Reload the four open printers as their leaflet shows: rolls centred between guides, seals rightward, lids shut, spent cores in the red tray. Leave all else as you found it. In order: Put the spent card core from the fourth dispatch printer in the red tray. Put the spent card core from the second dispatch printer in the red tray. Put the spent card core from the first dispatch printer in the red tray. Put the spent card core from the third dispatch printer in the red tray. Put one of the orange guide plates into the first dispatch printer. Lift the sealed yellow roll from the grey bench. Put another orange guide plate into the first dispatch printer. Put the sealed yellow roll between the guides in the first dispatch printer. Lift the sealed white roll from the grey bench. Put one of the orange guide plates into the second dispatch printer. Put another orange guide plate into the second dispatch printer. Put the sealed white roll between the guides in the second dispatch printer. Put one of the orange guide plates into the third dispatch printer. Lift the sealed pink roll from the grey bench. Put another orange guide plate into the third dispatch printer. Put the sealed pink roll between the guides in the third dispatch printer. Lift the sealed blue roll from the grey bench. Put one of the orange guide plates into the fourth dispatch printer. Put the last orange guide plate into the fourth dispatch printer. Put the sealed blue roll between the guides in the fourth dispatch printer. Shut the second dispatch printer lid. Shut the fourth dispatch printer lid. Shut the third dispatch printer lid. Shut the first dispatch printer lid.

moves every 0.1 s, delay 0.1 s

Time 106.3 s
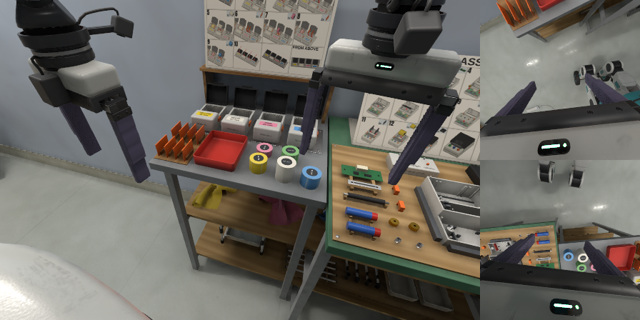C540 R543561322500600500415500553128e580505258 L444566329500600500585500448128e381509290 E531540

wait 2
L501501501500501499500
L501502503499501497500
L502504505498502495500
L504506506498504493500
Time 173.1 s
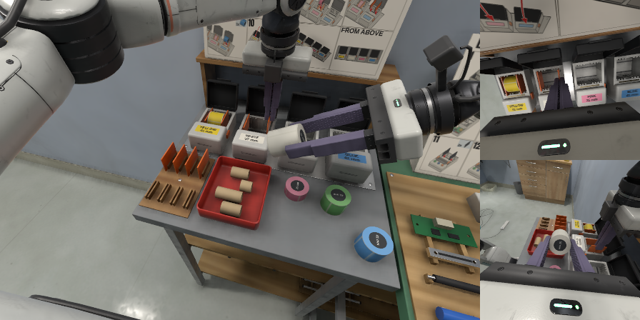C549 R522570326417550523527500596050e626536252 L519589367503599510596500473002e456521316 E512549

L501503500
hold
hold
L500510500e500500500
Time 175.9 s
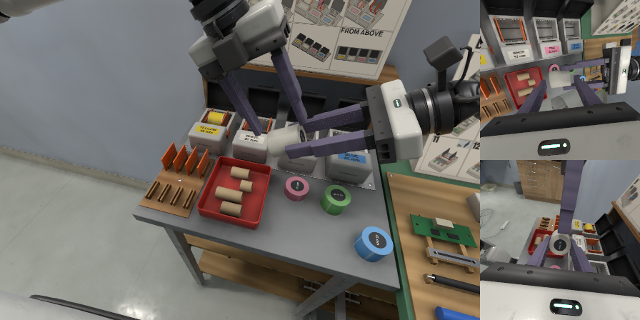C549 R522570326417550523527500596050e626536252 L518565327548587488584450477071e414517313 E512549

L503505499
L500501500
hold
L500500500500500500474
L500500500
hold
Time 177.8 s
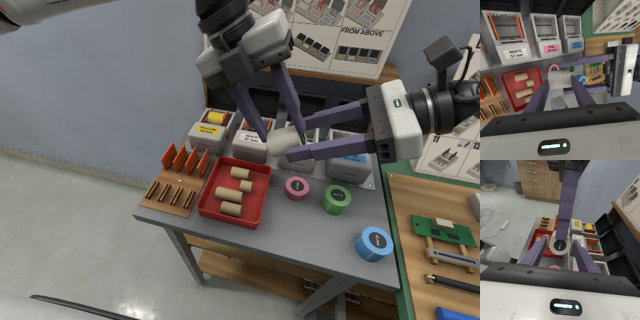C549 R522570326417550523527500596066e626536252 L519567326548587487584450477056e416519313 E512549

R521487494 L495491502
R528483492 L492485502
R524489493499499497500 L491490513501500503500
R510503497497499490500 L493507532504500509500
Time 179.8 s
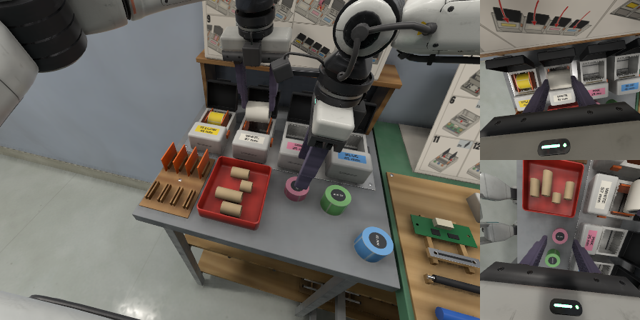C549 R531590323497600501527500596066e595510278 L511582369510599508596493473056e446518317 E512549

R500503500
hold
hold
hold
L500502500
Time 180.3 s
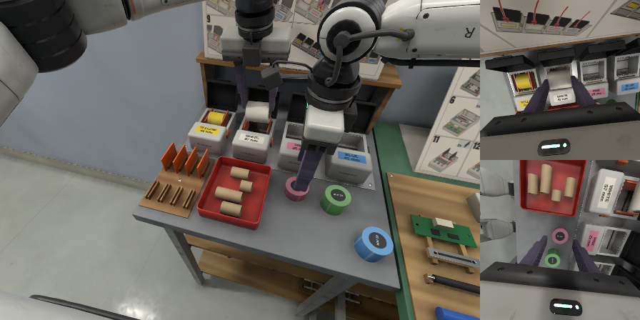C549 R531591323500600500527500596066e592510280 L511582369510599508596493473056e446519317 E512549

L500504500
L500504500
L500504500
L499503500
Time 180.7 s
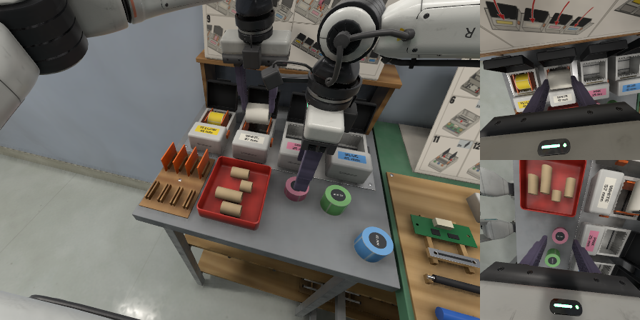C549 R531591323500600500527500596066e592510280 L511584369510599508596493473056e446519317 E512549

L497502500
L499501500501500504500
L503502499502500507500
L504503499502500506500
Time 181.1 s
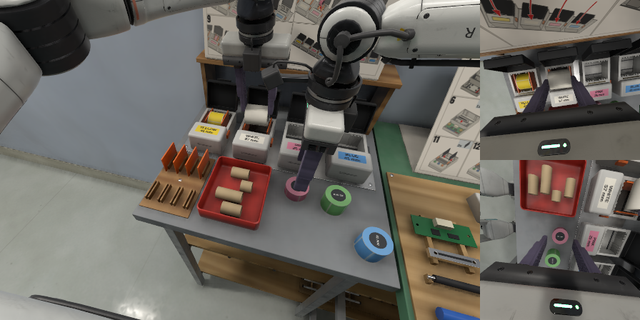C549 R531591323500600500527500596066e592510280 L511585369506599509596497473056e446520317 E512549

L502505500
L500511500
L500517500
L500517500e499505501
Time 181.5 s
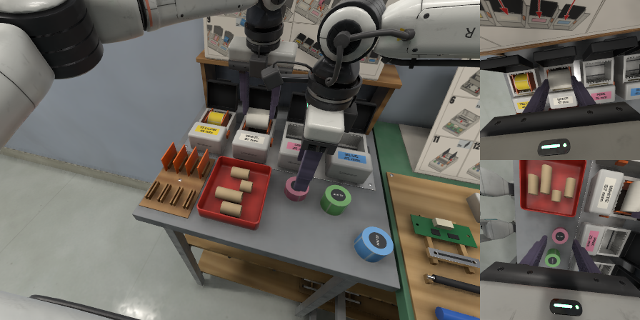C549 R531591323500600500527500596066e592510280 L512589369502599510596500473056e450520317 E512549

L500513500
L500508500
L500506500
hold
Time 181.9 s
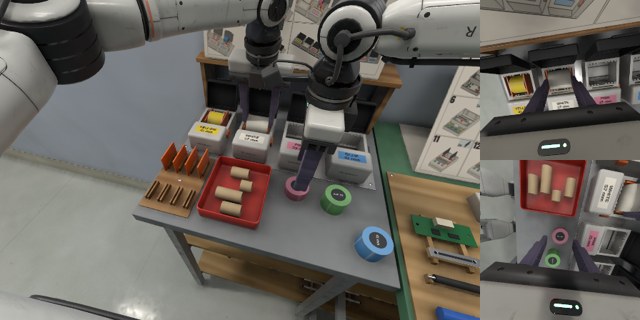C549 R531591323500600500527500596066e592510280 L512594369503599510596500473056e449522317 E512549

hold
hold
L500500500500500500510
L500500500500500500507
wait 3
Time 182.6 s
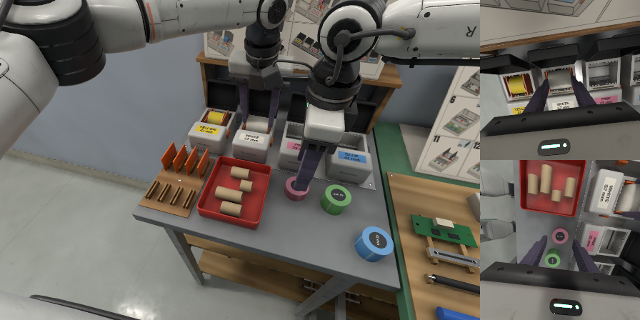C549 R531591323500600500527500596066e592510280 L512594369503599510596500473064e449523317 E512549

hold
L500496500
L500489500
L490486496499500500500
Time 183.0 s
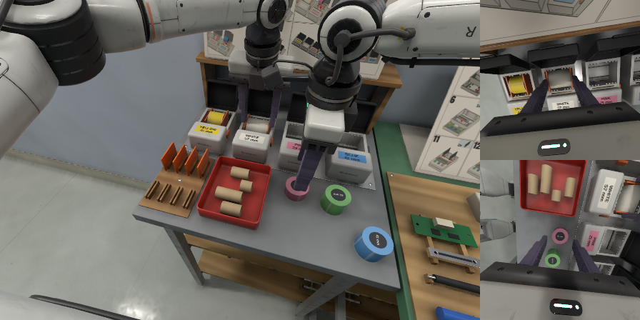C549 R531591323500600500527500596066e592510280 L512594369503599510596500473063e449522317 E512549

L472489488498500500500
L459493483498500500500e452489499
L455497480497500501500e451489495
L455500480497500501460
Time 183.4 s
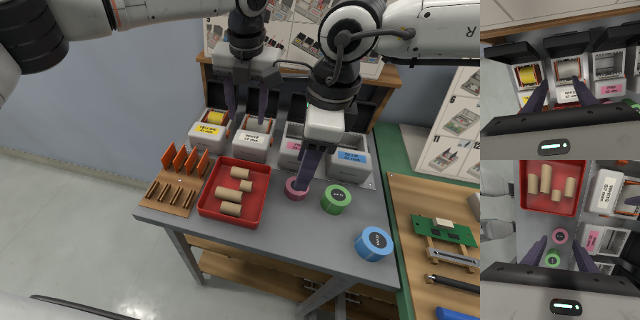C549 R531591323500600500527500596066e592510280 L501589364503600509596500473063e437519317 E512549

L455501480497500501460
L455501480497500501460
L455500480497500501500
L455500480496500501460
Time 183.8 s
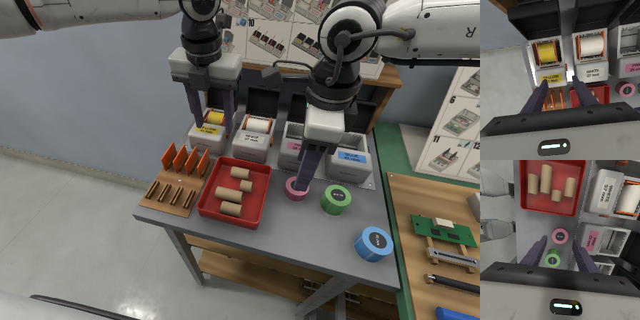C549 R531591323500600500527500596066e592510280 L482589356502600506596500473057e417517313 E512549

L455502481496500501481e462501482
L458506482497500501500
L463509484498500501500
L475509489498500501500
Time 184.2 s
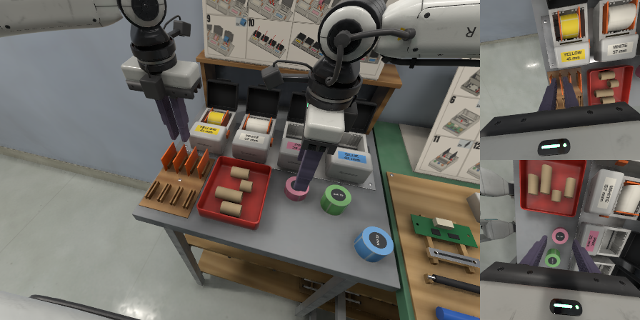C549 R531591323500600500527500596066e592510280 L463590348501600502596499473016e399518305 E512549

L488507495
L497504499
hold
hold
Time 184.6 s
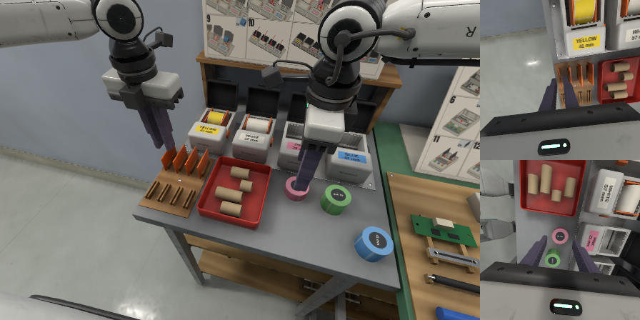C549 R531591323500600500527500596066e592510280 L456593345500600500596500473016e394520302 E512549

hold
R500517500 L500507500
R501533501e498512506 L500513500
R501537501499500500500 L500513500
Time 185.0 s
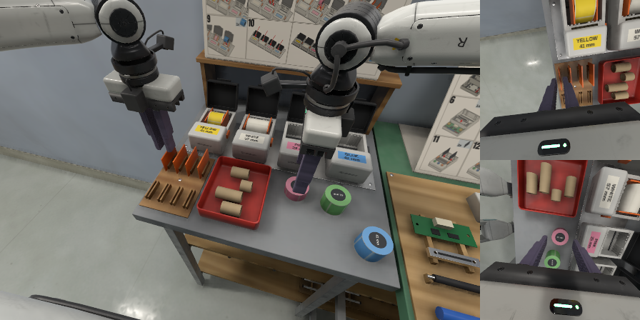C549 R531596323500600500527500596066e592511281 L456595345500600500596500473016e394521303 E512549

R500531500 L500508500
R500520500 L500504500
R500508500 L500502500
R500502500
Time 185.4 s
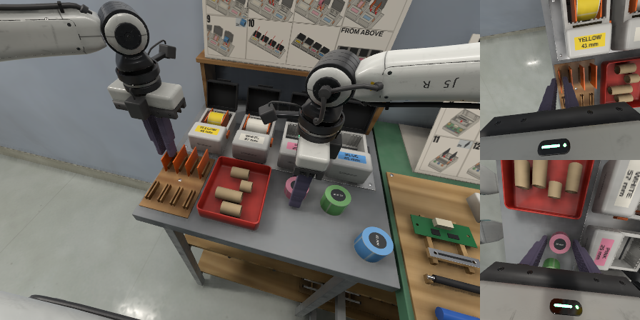C549 R531607323500600499527501596066e591517283 L456598345500600500596500473016e394522303 E512549

hold
hold
R500499500500500500474 L500500500500500500484
hold
hold
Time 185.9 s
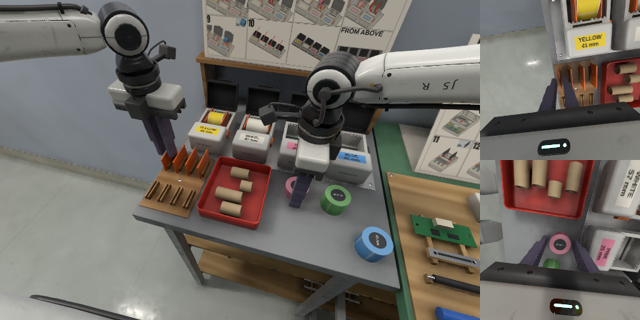C549 R531607323500600500527500596066e591517283 L456598345500600500596500473016e394523303 E512549

hold
hold
hold
R500499500 L500499500
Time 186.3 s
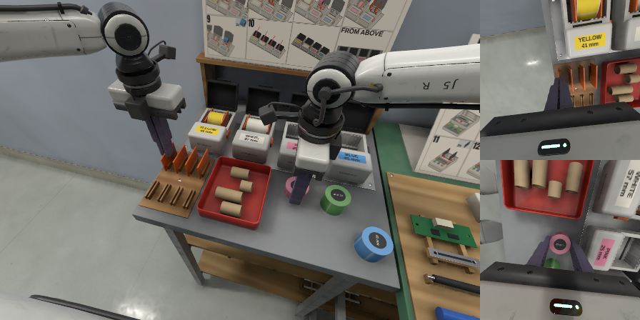C549 R531607323500600500527500596050e591517283 L456598345500600500596500473002e394523303 E512549

R500491500 L500494500
R500479500 L500486500
R500465500 L500473500
R499458500500500501500 L502464501e504483498
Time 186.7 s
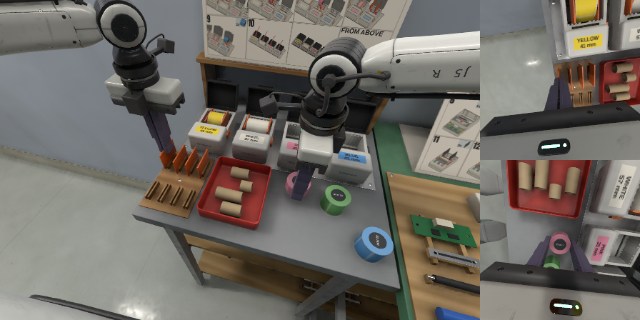C549 R532601323500600500527500596050e591515282 L456594345500600500596500473002e394522303 E512549

R492468500501498507500 L513465506500496500500e514483505
R484483500501496514500 L526473513501492500500e525485512
R481491500501495517500 L535486518503489500500
R481491500501495517500 L537495520504487500500
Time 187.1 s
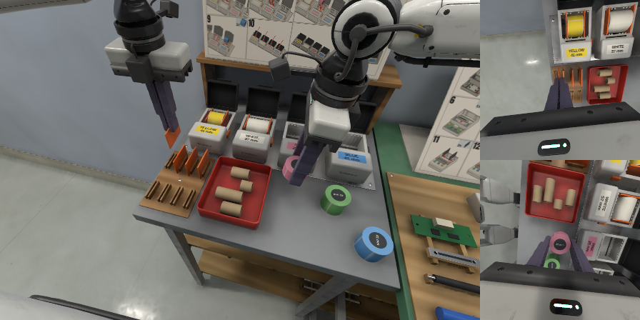C549 R527589323486599501523502597050e595512279 L464581349500600501598500481002e400515305 E512549

R481490500502495518500 L538500520504487500500
R481490500502495518500 L538500520503488499500
R481490499502495518500 L535500518503489499500
R481489499501495517500 L528500515503491499500
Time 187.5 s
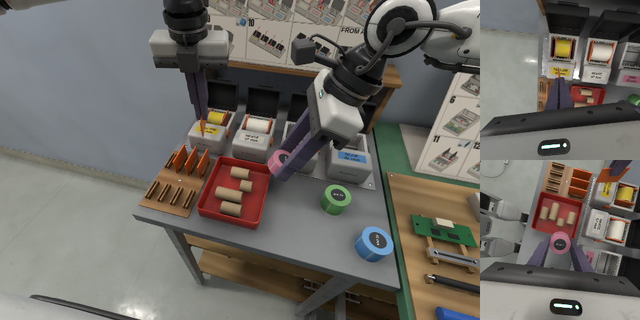C549 R519585323461592502514504599050e603518276 L480580357500600505600500500002e415513311 E512549

R481488499501495517500e511516495 L516500509502495500500
R481488500502495518500
R481489499502495518500
R482489499502495518500
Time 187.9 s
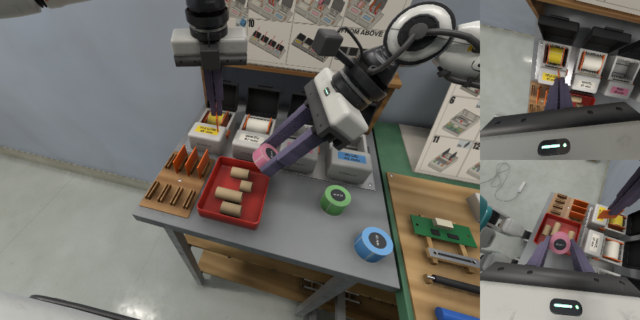C549 R510580323438579500505504600050e608526274 L486580360499600508600501507002e424513314 E512549

R483488499502495518500 L500500500
R483487499501495517500
R482487499501495517500
R484488499502495516500
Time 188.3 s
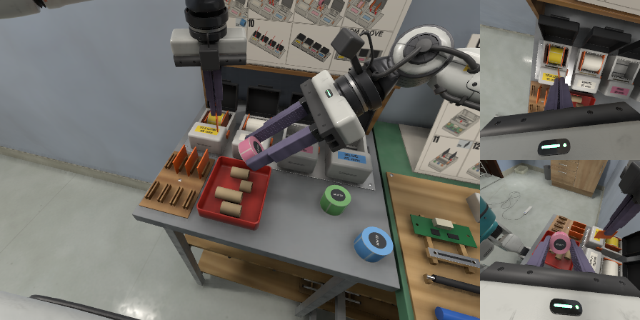C549 R503574322420560496497502600050e610537272 L486580360499600508600500507002e424513314 E512549

R491493499501497510500
R497497500500499504500
hold
hold
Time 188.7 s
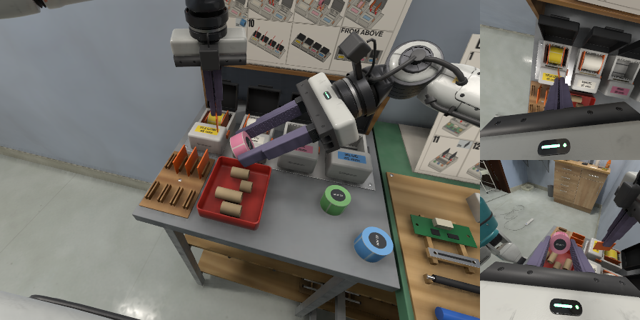C549 R499572322414550494493500600050e610544272 L486580360499600508600500507002e424513314 E512549

B500500499
B500500491
B500500475
R501500500500501500500 L502500500 B500500458
B500500444
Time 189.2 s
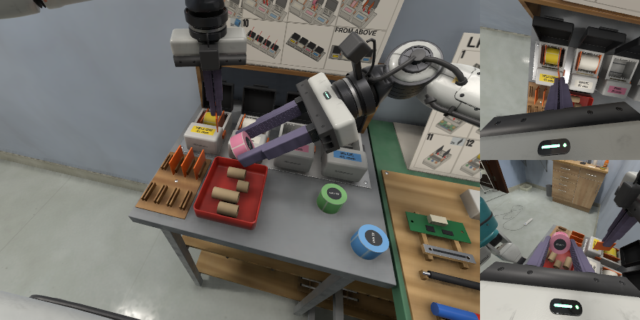C549 R499572322414550494493500600050e610544272 L486580360499600508600500507002e424513314 E512549

L502500500501500500500 B500500437
R501500500 B500500435
B500500439
B500500448
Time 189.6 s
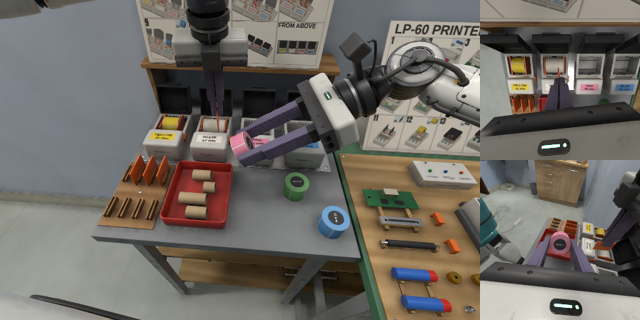C549 R500572322414550494494500600050e610543272 L486580360499600508600500507002e424513314 E512549

L499500500 B500500462
R499500499 B500500479
R498500499 L498500500
R498500500 L498500500
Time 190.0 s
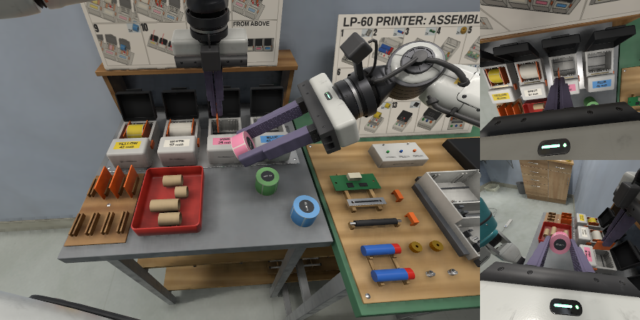C549 R500572322414550494494500600050e610544272 L486580360499600508600500507002e424513314 E512549

hold
hold
hold
L501505513
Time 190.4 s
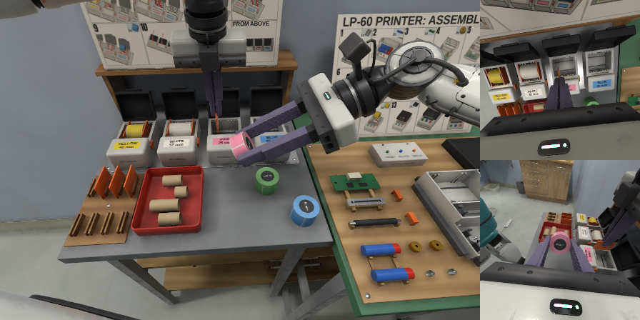C549 R499572322414550494494500600050e610543272 L486580360499600508600500507002e423513314 E512549

L502510524
L502510519
L501506507
L500502501
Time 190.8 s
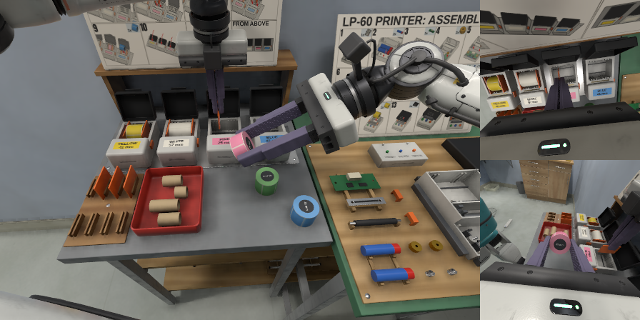C549 R499572322414550494494500600050e610543272 L486584367499600507600500507002e428516315 E512549

hold
hold
L499508500
L499514500
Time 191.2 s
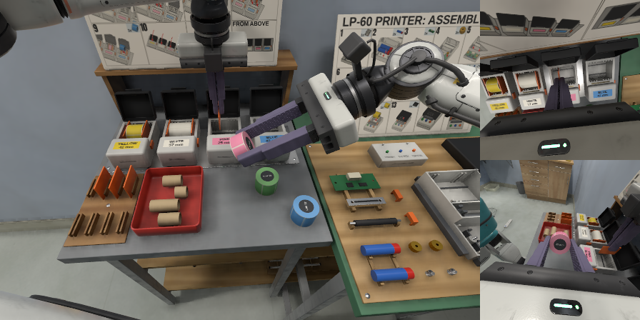C549 R499572322414550494494500600050e610543272 L487584367499600508600500507002e428516315 E512549

L499511499
L500503498499500500500
L500501499495500499500
L500503502492500499500
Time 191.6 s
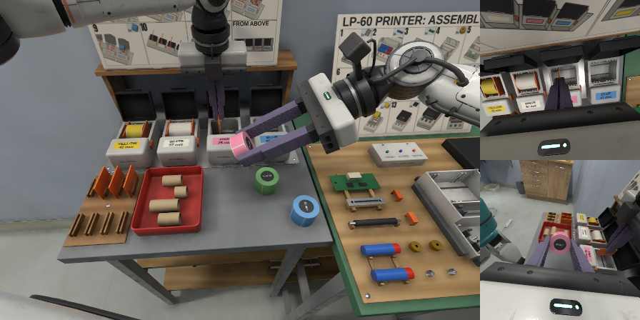C549 R499572322414550494494500600050e610543272 L486588367499600508600500507002e427518316 E512549

L499503502494500500500
L499501501
L499501501
L498502501
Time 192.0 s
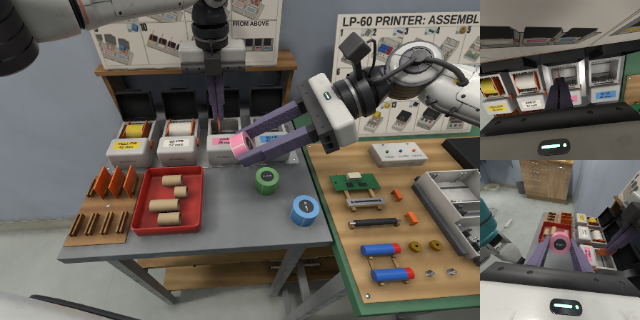C549 R499572322414550494494500600050e610543272 L486589367500600500600500507002e430520317 E512549

L500503501
L501504501
hold
hold
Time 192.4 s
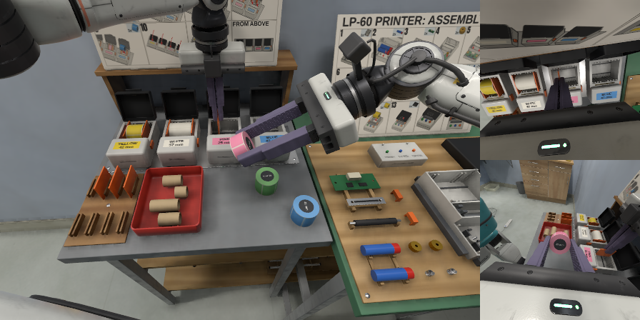C549 R499572322414550494494500600050e610543272 L486590368500600500600500506002e430521317 E512549

hold
L501510500
L501519500
L500518501e500505501
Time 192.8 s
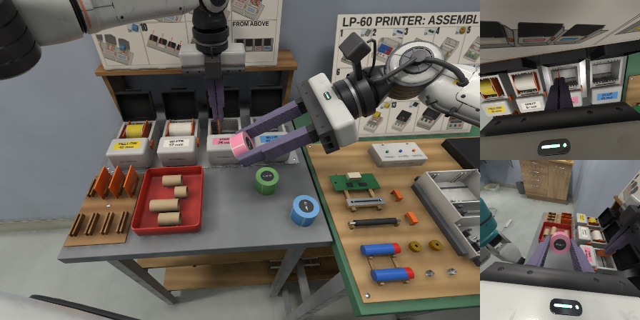C549 R499572322414550494494500600050e610543272 L486592368500600500600500506002e430522317 E512549

L500510501500500499510
L500503501500500500507
hold
L500501500
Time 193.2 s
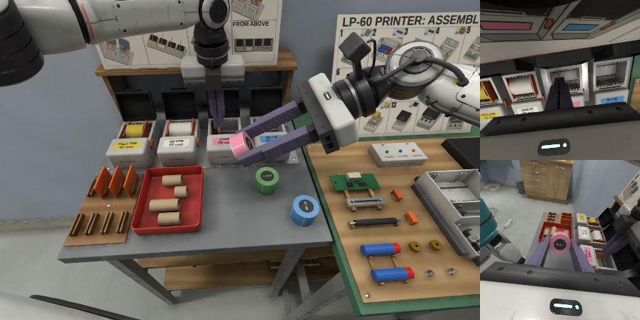C549 R499572322414550494494500600050e610543272 L486597368500600500600500506005e430523318 E512549

hold
hold
L500498500
L500492500
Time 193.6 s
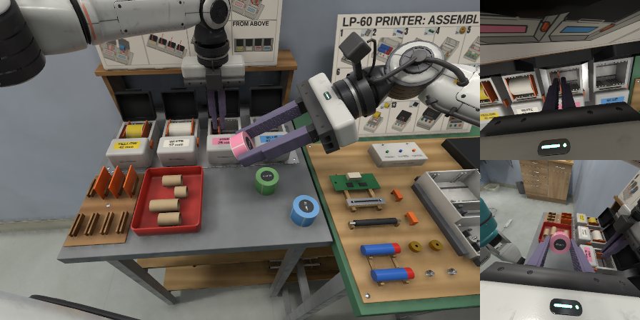C549 R499572322414550494494500600050e610543272 L486597368500600500600500506007e430523317 E512549

L497484498
L483482489
L468484478
L459491472
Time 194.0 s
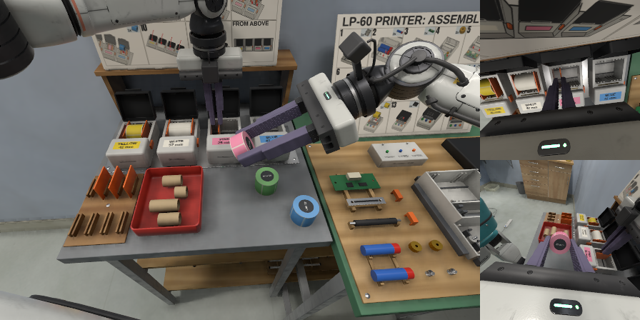C549 R499572322414550494494500600050e610543272 L483592366500600500600500506007e426521316 E512549

L457497471500500500504e450494481
L457500471e453496478
L457500470499500500509
L457500470
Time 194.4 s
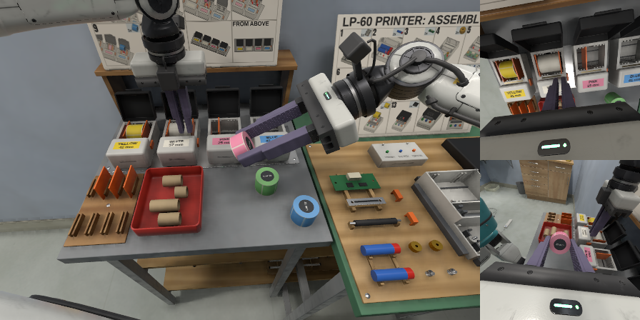C549 R499572322414550494494500600050e610543272 L465589354500600501600500506007e404518308 E512549

L457500471
L457500470
L456501470
L456501471
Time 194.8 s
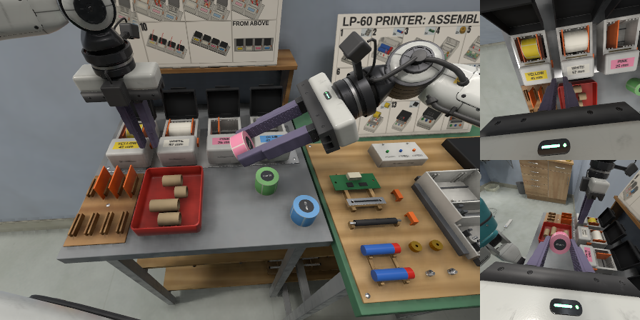C549 R499572322414550494494500600050e610543272 L446589341501600501600499506016e386521295 E512549

L457502471
L462507474
L469511478
L481509487
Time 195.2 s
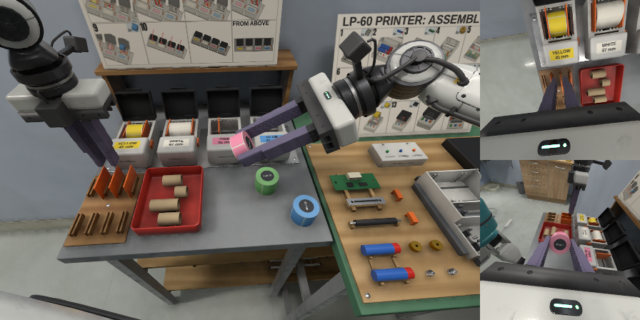C549 R499572322414550494494500600050e610543272 L428590329501600501600499507016e372528279 E512549

L494505496
hold
L500501501
hold
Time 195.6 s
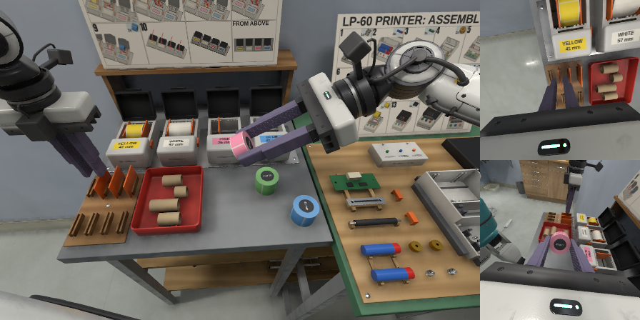C549 R499572322414550494494500600050e610543272 L424593325500600500600500506016e369531274 E512549

hold
L500507500
L500513500
L500512499
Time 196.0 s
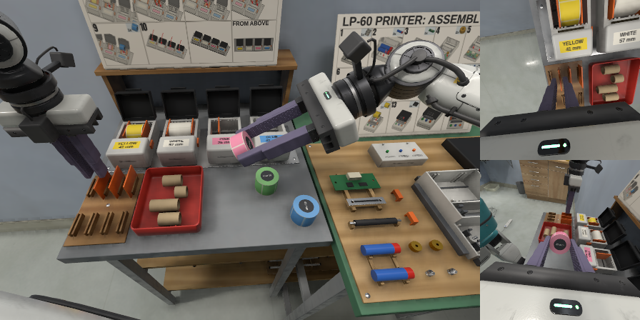C549 R499572322414550494494500600050e610543272 L423595326500600500600500506016e369531274 E512549

L500508499
L500505500
hold
hold
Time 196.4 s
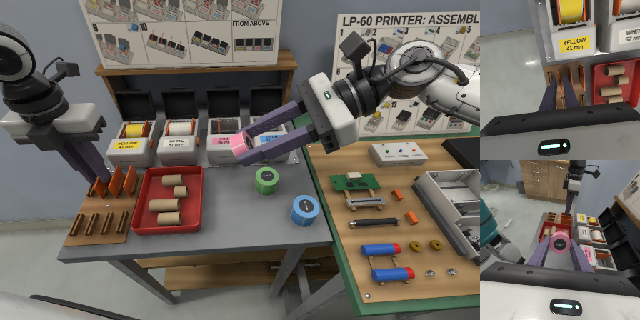C549 R499572322414550494494500600050e610543272 L423598325500600500600500507016e369532274 E512549

L500500500500500500484
hold
hold
hold
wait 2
